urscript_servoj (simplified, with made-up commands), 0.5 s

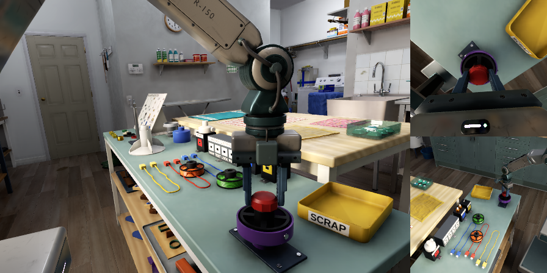R joints -33 28 -36 110 22 49 104, 524 39 96, 0 1 -100, 87 -49 -1, 46. Torso joints 432. Base. Camera 291 -290 300, 35 91 -21, 93 -37 -6
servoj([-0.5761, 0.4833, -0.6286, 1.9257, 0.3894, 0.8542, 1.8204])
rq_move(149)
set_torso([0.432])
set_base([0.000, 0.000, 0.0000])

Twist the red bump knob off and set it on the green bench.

servoj([-0.3648, 0.4265, -0.3582, 1.9208, 0.2111, 0.8295, 0.8194])
rq_move(172)
set_base([0.000, 0.000, -0.0003])
